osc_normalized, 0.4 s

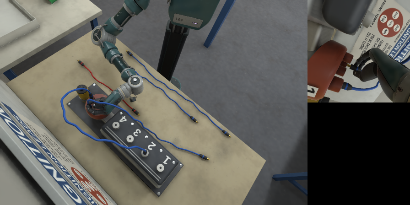R 568 -319 169, 15 -97 -16, 99 14 7, 10, tips 15 31 125, 23 56 126, 5 56 124, -10 43 56, -22 42 51. Base. Camera 846 -66 930, -43 2 -90, -20 97 12

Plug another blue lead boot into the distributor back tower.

[0.002, 0.000, -0.017, 0.000, 0.000, 0.000, 1.00, 0.000, 0.000, 0.000, 0.000, 0.000, 0.000, 0.000, 0.000, 0.000, 0.000, 0.000, 0.000, 0.000, 0.000, 0.000, 0.000, 0.000, 0.000]
